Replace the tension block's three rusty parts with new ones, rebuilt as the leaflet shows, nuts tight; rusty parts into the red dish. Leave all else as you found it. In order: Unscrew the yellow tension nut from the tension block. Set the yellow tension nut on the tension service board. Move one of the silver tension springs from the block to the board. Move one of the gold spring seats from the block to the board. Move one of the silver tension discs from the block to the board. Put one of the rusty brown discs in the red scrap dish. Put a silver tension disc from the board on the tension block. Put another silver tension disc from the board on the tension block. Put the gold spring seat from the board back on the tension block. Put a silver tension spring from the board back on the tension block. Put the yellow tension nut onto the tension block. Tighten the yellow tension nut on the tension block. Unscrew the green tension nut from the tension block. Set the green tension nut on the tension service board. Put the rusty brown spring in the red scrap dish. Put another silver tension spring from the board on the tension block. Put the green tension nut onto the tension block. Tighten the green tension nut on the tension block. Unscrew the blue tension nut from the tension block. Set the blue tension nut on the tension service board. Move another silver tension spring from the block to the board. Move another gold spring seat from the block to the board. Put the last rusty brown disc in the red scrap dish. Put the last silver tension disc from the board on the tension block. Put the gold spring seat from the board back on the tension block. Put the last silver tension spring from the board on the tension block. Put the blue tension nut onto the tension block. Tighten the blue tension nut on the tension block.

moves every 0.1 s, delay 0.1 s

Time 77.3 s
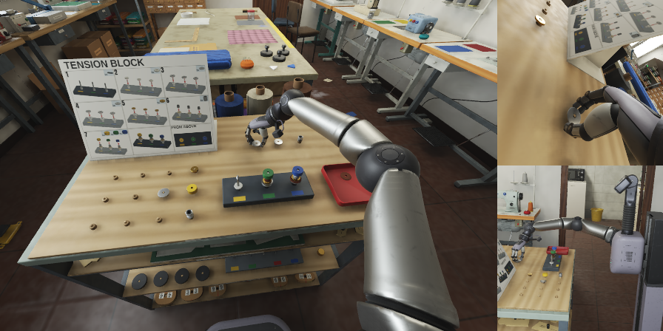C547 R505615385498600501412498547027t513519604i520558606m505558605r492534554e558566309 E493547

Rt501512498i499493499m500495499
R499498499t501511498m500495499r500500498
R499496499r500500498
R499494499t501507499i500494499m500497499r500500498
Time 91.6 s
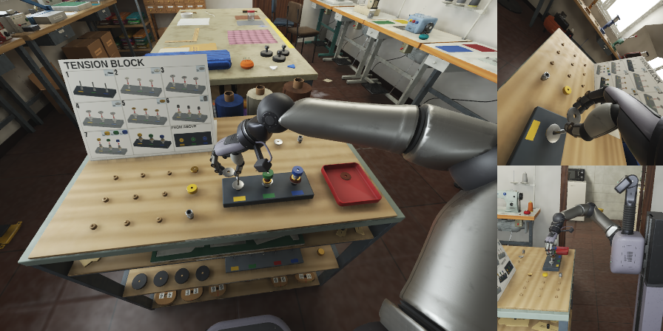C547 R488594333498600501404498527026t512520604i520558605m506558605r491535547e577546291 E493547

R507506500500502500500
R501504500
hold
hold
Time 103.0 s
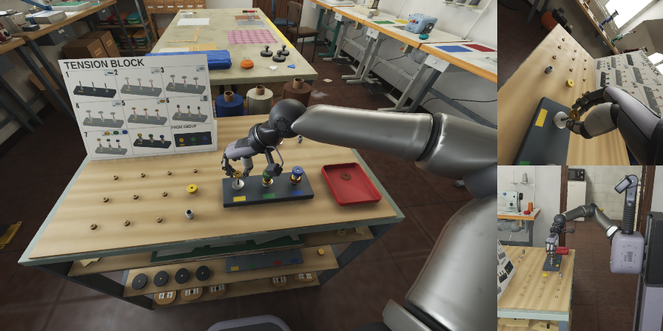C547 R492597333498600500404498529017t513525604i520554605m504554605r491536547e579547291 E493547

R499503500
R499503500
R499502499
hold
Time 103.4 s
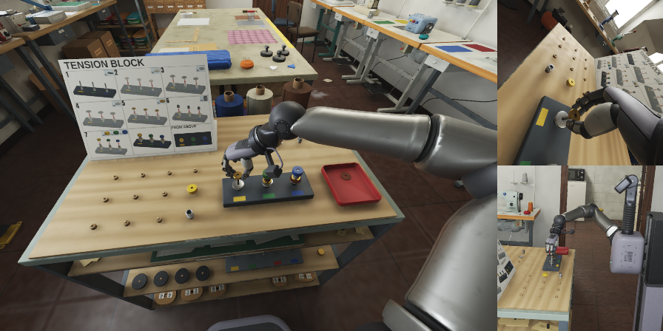C547 R492598333498600500404498529017t513525604i520554605m504554605r491536547e579547291 E493547

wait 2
R499502499
R499505499
R499508499
R499510500
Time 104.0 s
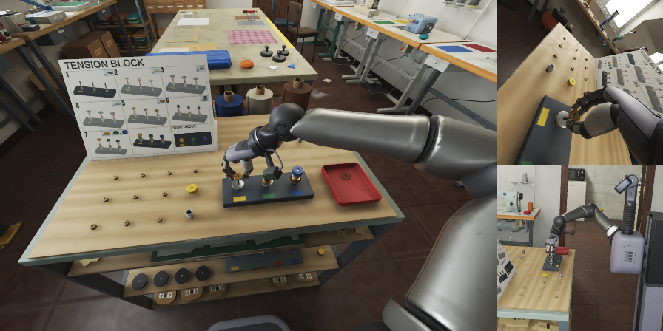C547 R492599333498600500404498529017t513525604i520554605m504554605r491536547e579548291 E493547

R499512500
R499512499
R499511499
R499508499t500507498i499496499m501497499
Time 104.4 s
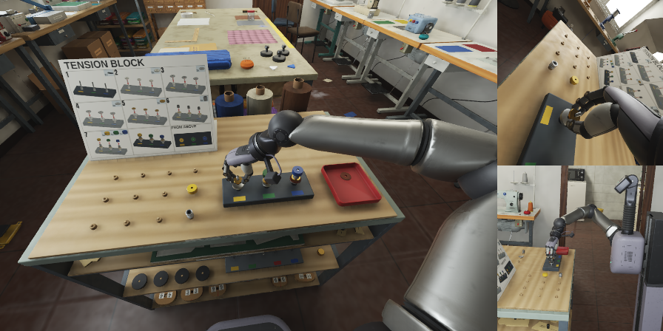C547 R492603333498600500404498529017t513525604i520554605m504554605r491536547e579549292 E493547

R499505499t500502500i500499500m500499500
Rt500499500i500501500m500501500
Rt500498500i500503500m499502500
Rt500497500i500504500m500504500
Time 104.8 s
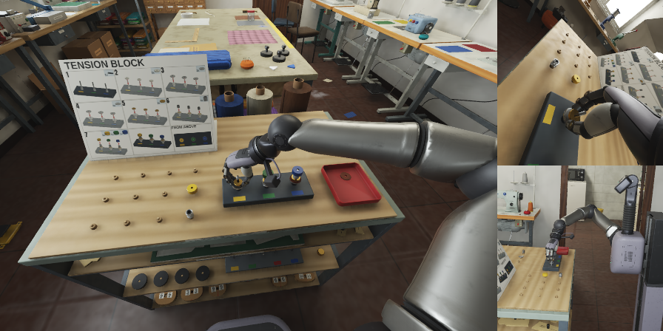C547 R492605333498600501404498529019t512523604i520554605m505555605r491536547e579549292 E493547

Rt500496500i500505500m500505500
Rt500494500i500505500m500507501r500499504
Rm501507501
Rm501507501r500499504
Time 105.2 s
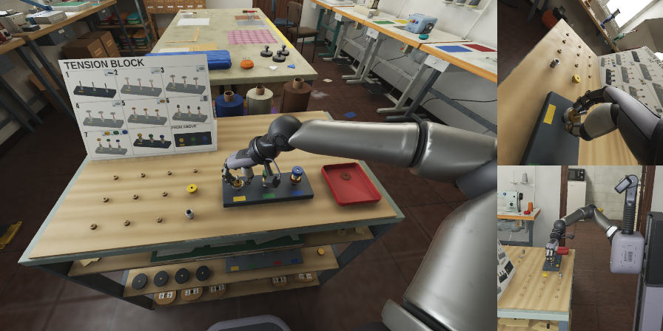C547 R492605333498600501404498529028t512519604i520560605m504558604r492535549e579549292 E493547

Rt500499500m501504501r500499505
Rm500500501
Rm500498500
hold
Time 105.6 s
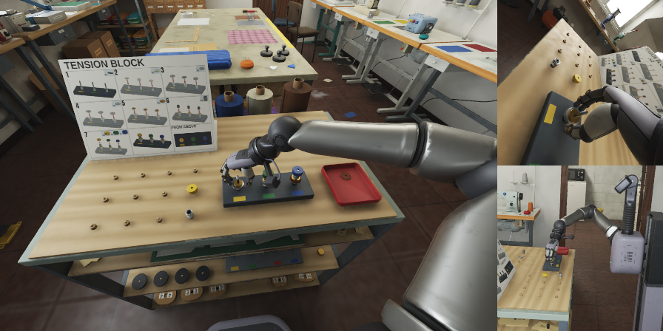C547 R492605333498600500404498529033t512517604i520561605m505563606r492534554e579549292 E493547

Rr500500501
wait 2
R499494500500499500500
R499487500t500503500i500498500m500497500
R499477500500498500500t501504500i499499500m500498500
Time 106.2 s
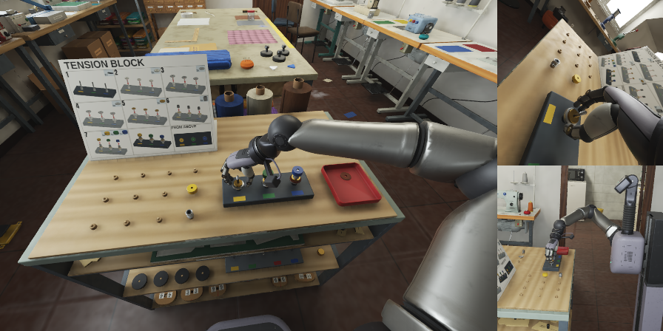C547 R492604333498600500404498528032t512517604i520561605m505561605r492534555e579549292 E493547

R498470499501497500500t500502500i500498500m500498500
R493472495500496500500t500503500i500499500m500499500
R485479490500496500500t500500501
R471491483500496499500t500503500m500498500e484491507
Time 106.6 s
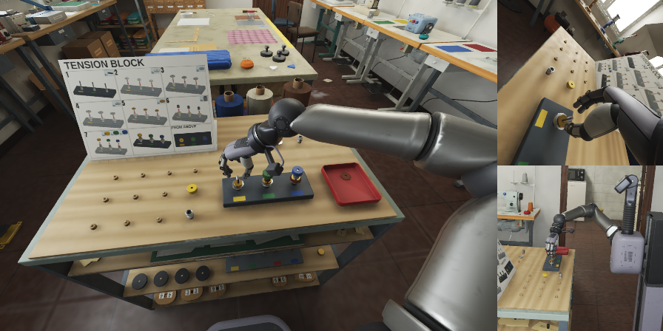C547 R490595332498600500403498524027t512520604i520559605m505559605r492534555e577546291 E493547

R460500476500497499500t500499500m500500501
R452511471500497500500m500500501
R449517469500496500500m500501500
R453521470500496501500
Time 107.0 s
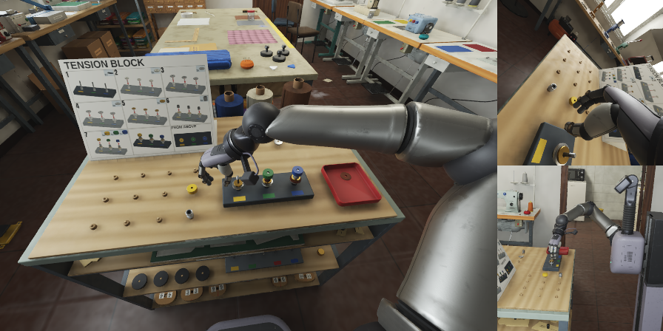C547 R473598322499600500402499520027t512520604i520559605m505559606r492534555e568541295 E493547

R459522474500496500500
R468521479500496501500
R476519485
R485516490500497500500
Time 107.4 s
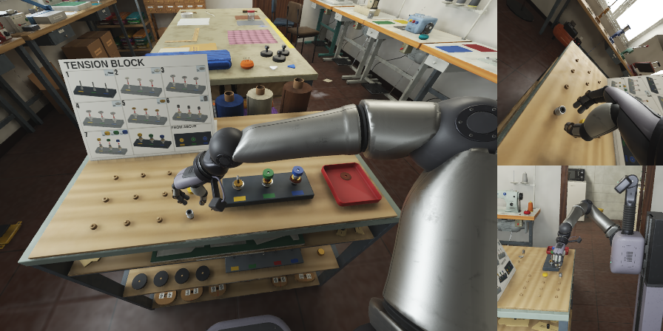C547 R464604316498600500401498516027t512519604i520559605m505559605r492534555e557538298 E493547

R491512494500498500500
R496507497
hold
hold
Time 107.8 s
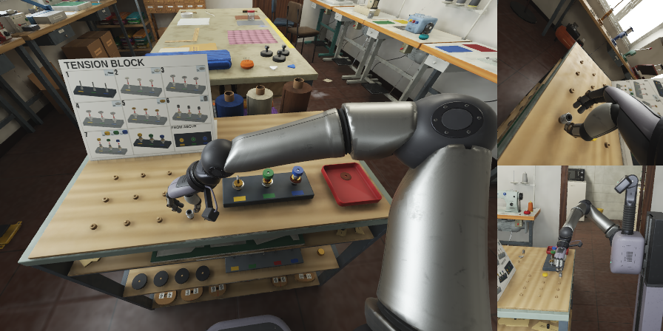C547 R461607314498600500401498515027t512519604i520559605m505559605r492534555e554538299 E493547

hold
R500505500e500504503
R500510500e499505504
R500514500
R499513499
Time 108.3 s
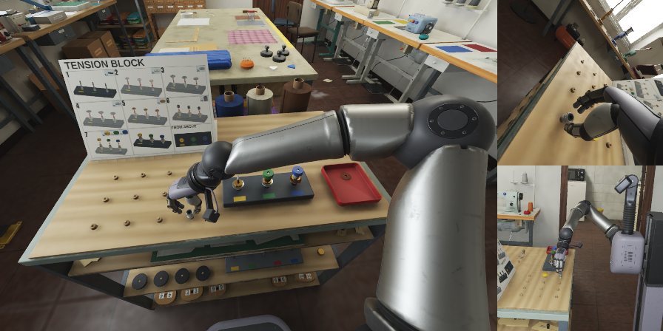C547 R462610314498600500401498514027t512519604i520559605m505559605r492534555e553540300 E493547

R499510499
R499506499
hold
hold
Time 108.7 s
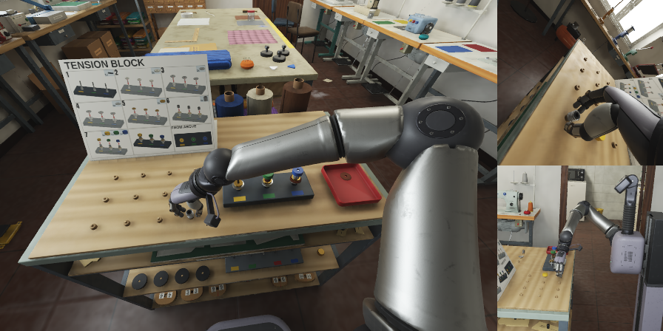C547 R461613314498600500401498514027t512519604i520559605m505559605r492534555e552540300 E493547

hold
Rt500505500i500493500m500495500
Ri500490500
Rt500505500i500495500m500495500
Rt500504500i500495500m500495500
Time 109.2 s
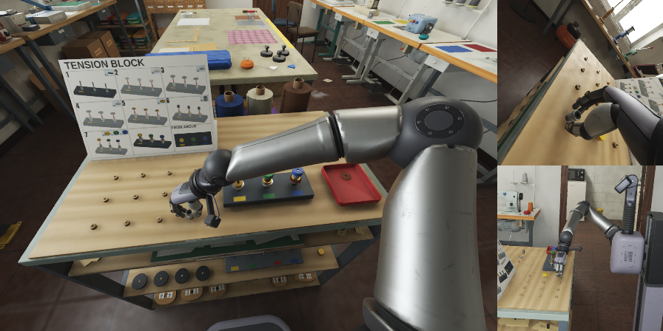C547 R461613314498600500401498515017t512524604i520552605m505555605r492534555e552540300 E493547

Rt500504500m500495500
Rt500504500
Rt500503499m500499499
Rt501507498i499498499m500497498r500500498
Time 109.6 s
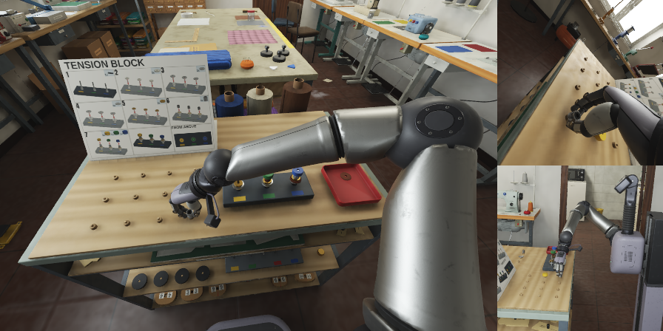C547 R461613314498600500401498515012t513526605i520550605m505552606r492534555e552540300 E493547

Rt501511496i499496498m500496497
Rt501510497r500500497
Rt501510497i499494498m500494498
Rr500500498
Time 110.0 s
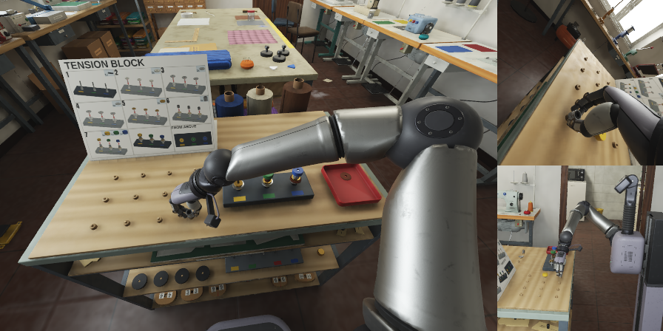C547 R461613314498600500401498515010t513528604i520550605m505552604r492534553e552540300 E493547

R500497500r500500498
R500495500r500500498
R499493499
R499492499m499495498r500500498
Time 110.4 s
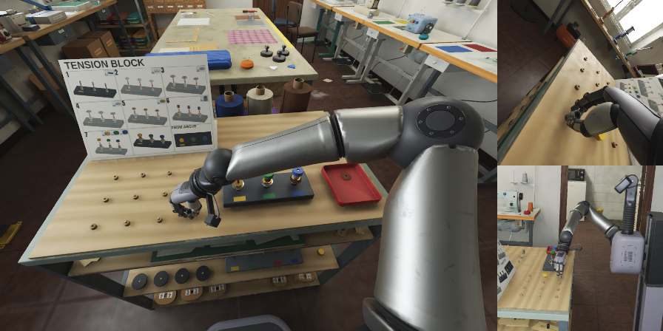C547 R462612314498600500401498515010t513528604i520550605m506551605r492534551e553540300 E493547

R501487500
R506480503500501500500
R515472509500503500500t500510497r500501498
R528466517500504500500t500508498i499496499m500496499
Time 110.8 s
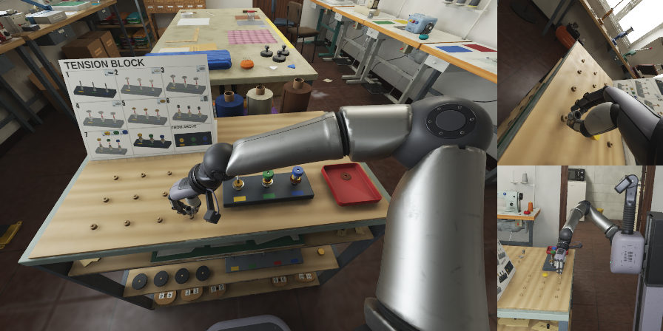C547 R463607315498600500401498515010t513528604i520550605m505551605r492534549e556539298 E493547

R539465524500505500500t500506498m500497499
R547467528500505500500r500501499e543512486
R548473529500505500500t500507498m500496498e540515487
R546480528500505499500t501509498
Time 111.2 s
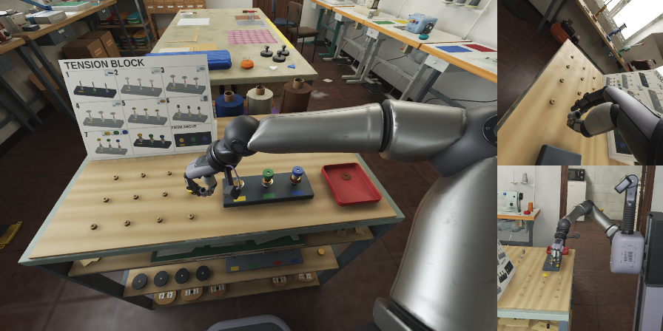C547 R476596323498600501402498521011t512527604i520550605m505551605r492535547e570542294 E493547

R540488524500505499500t501510497m500495498r500501500
R533496520500505499500i499495498
R523503514500504500500
R513507508500503500500
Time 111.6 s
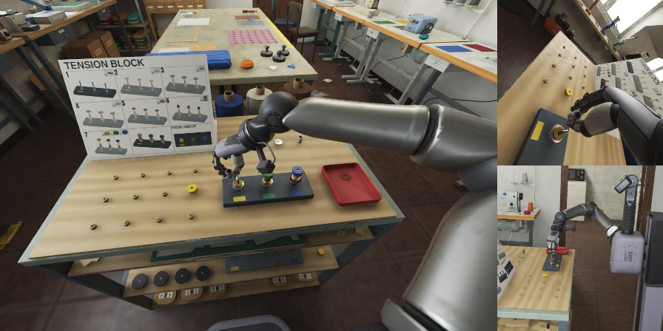C547 R489592332498600501404498526010t512528604i520549605m505551605r492536547e578546291 E493547

R505507503500502499500
hold
R499501500
hold
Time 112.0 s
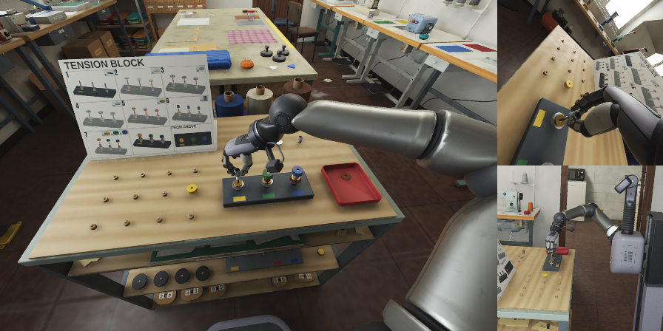C547 R492594333499600501404499529010t512528604i520549605m505551605r492536547e579546290 E493547

hold
R498501499
R498502499
R498503499
R499503499
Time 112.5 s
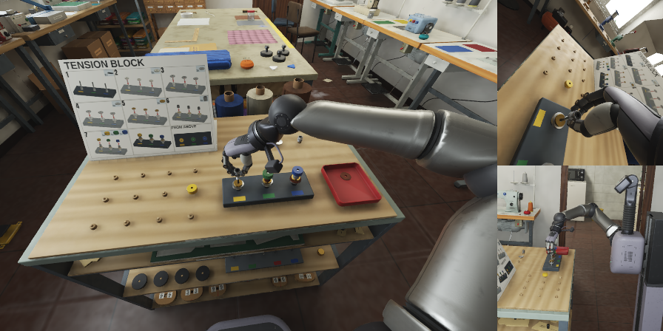C547 R492595333499600501404499529010t512528604i520549605m505551605r492536547e578546291 E493547

R499503499
R499503499
hold
R499501499
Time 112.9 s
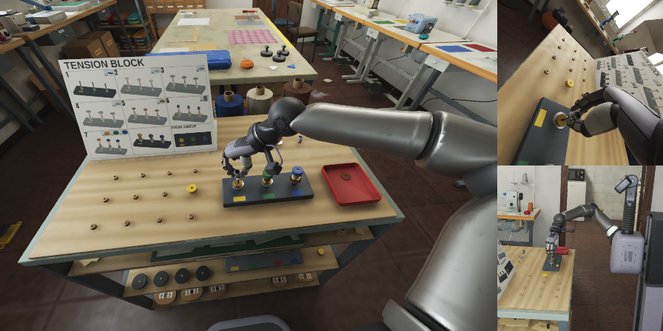C547 R491596333499600501404499529010t512528604i520549605m505551605r492536547e578546291 E493547

hold
hold
hold
R499503499
R499507499
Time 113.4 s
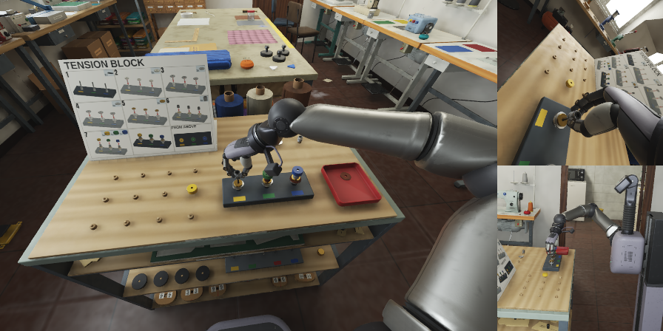C547 R492597333499600501404499529010t512528604i520549605m505551605r492536547e578546291 E493547

R499511500
R499512500
R499512499
R499511499t500507498i499496499m500496499
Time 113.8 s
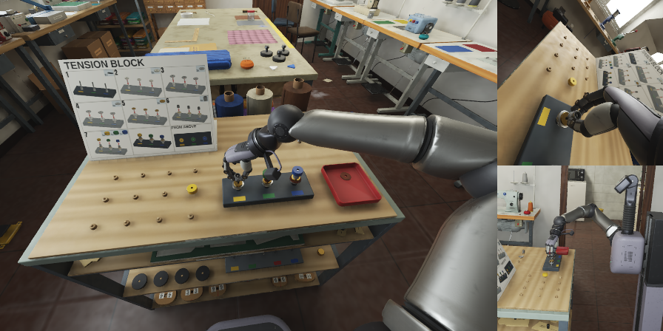C547 R491601333499600501404499529010t512528604i520549605m505551605r492536547e578547291 E493547

Rt500502500i500499500m500499500
Rt500499500i500501500m500501500
Rt500498500i500502500m500502500
Rt500497500i500504500m500504500
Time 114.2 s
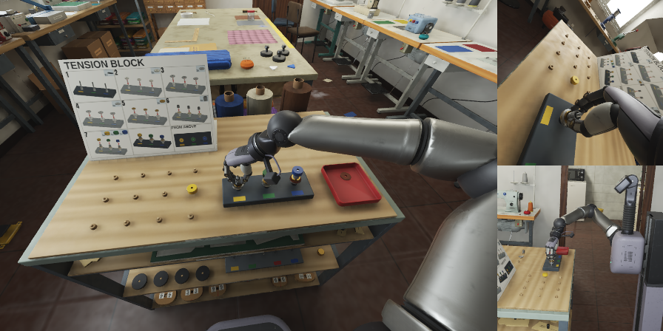C547 R492602333499600500404499529013t512526604i520551605m505552605r492536547e578548292 E493547

R499500500t500496500i500505500m500505500
Rt500495500i500507500m500506500r500499504
hold
Rr500499504
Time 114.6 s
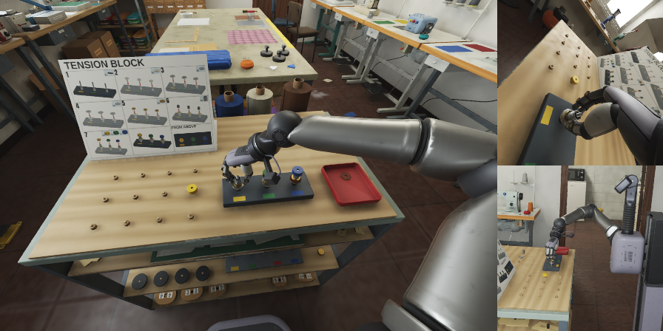C547 R492603333499600500404499529024t512521604i520557605m505558605r492535550e578548292 E493547

Rt501498500r500499504
Rr500499504
hold
Rr500499502
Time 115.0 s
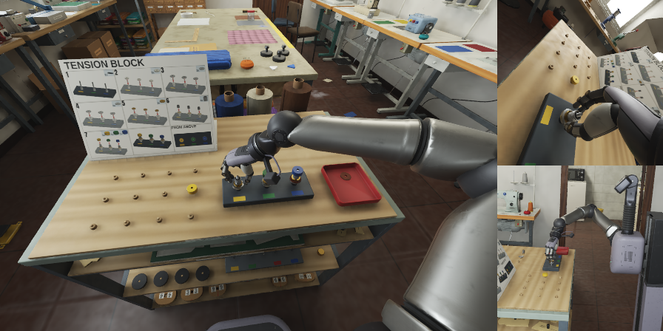C547 R492603333499600500404499529027t513519604i520559605m505559605r492534555e578548292 E493547

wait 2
R499494499500500501500t500495500i500506500m500506500
R499488499
R499480499t500495500
R497476499500499500500
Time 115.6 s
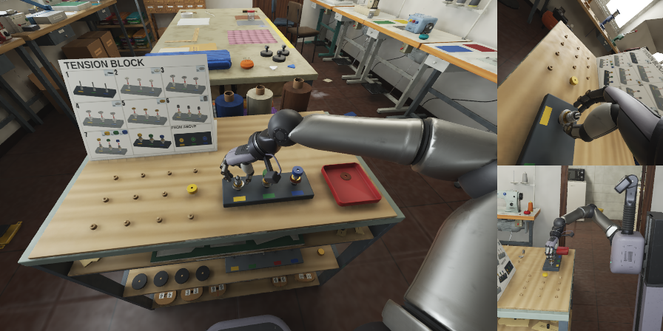C547 R491600333498600501404498529036t513516604i520564605m505564605r492534555e579547291 E493547

R489478500e492494503
R477484500e483492508
R463495501e471491515
R451504501500499500500e461491520
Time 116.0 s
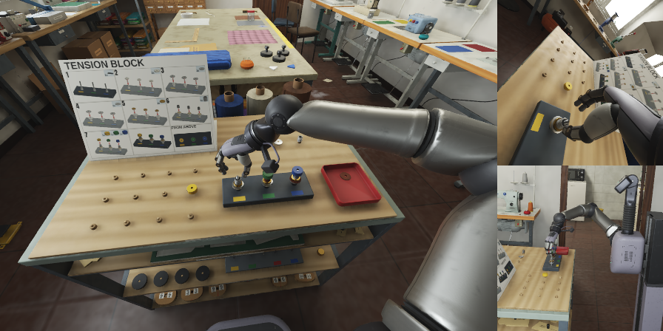C547 R487594333498600500404498528038t513514604i520565605m505565605r492534555e573544293 E493547

R445513501e454493522
R445519501501499500500e452497521
R451523501501499500500e456501518
R459525501e462504515
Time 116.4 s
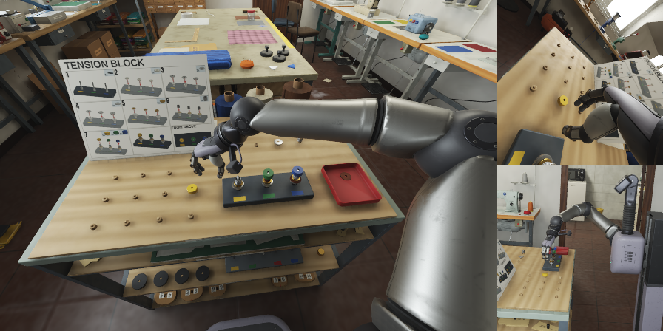C547 R469598334498600500404498527038t513514604i520565605m505565605r492534555e558543300 E493547

R470524500500499500500e472506512
R480522500e480506509
R488517499500499501500
R494512499
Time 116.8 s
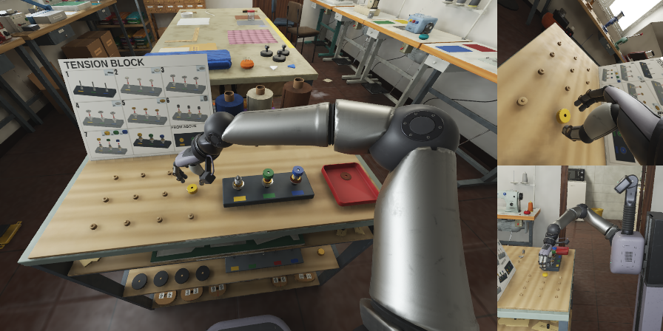C547 R460606334499600500403499526038t513514604i520565605m505565605r492534555e550545304 E493547

hold
hold
hold
R500500500
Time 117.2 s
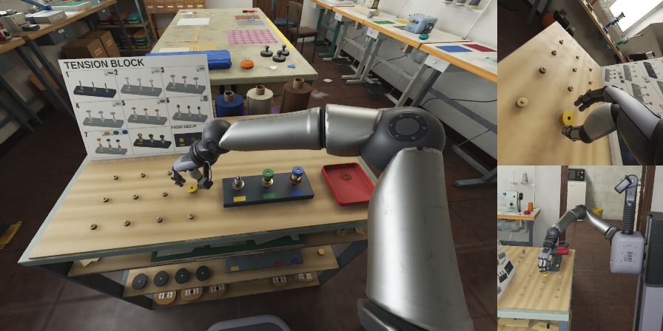C547 R459609334498600500403498525038t513514604i520565605m505565605r492534555e549546304 E493547

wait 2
R499504499
R499509499
R500512499
R500512499
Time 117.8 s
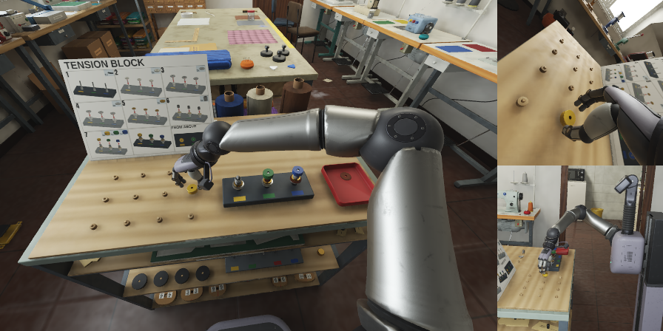C547 R459611334498600500403498525038t513514604i520565605m505565605r492534555e549546305 E493547

R500509499
R499505499
hold
R499501500
